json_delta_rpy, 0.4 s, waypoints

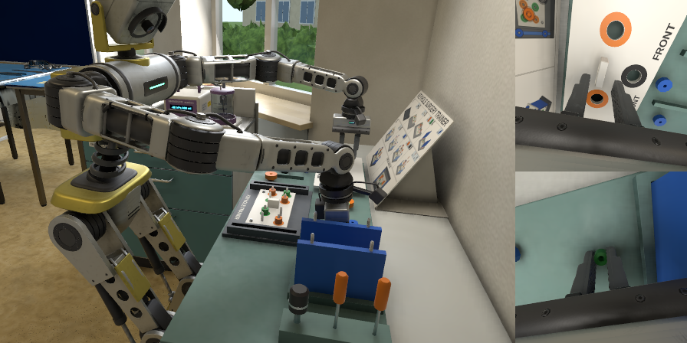R 586 -123 28, 15 0 -99, 3 -100 0, 16. L 587 316 93, 0 0 -100, -100 -4 0, 30. Base. Camera 567 -849 496, -21 90 -39, 97 24 2

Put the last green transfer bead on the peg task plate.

{"right": {"position": {"x": -9.1, "y": 9.1, "z": 23.0}, "rotation": {"roll": 0.0, "pitch": 0.0, "yaw": -2.5}, "grip": 0.00}, "left": {"position": {"x": 0.0, "y": 0.1, "z": 0.0}, "rotation": {"roll": -0.1, "pitch": 0.1, "yaw": 0.2}}}
